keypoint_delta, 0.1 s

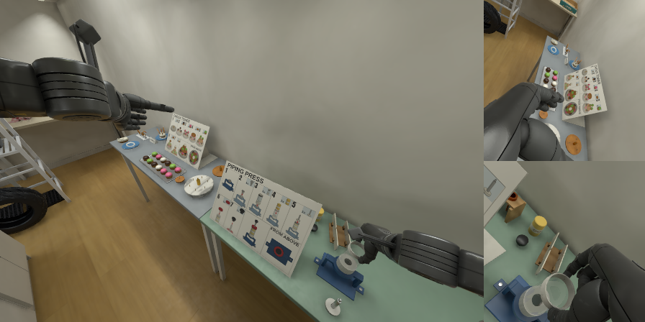R 357 504 238, -2 100 0, 40 0 92, 28, tips 15 18 124, 14 77 125, 6 44 63, -10 42 56, -22 42 51. L -243 151 446, 45 43 78, 89 -23 -39, 96, tips 15 12 123, 21 -106 124, 4 -106 125, -13 -107 122, -28 -104 102. Base. Head 6 36. Camera 694, 0 58 81, 100 0 0

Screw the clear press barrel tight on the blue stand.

R498500500493501523508501475t503521496i503477495m500500500r500500500l500500500 L500500500499500500500500500 B500500500
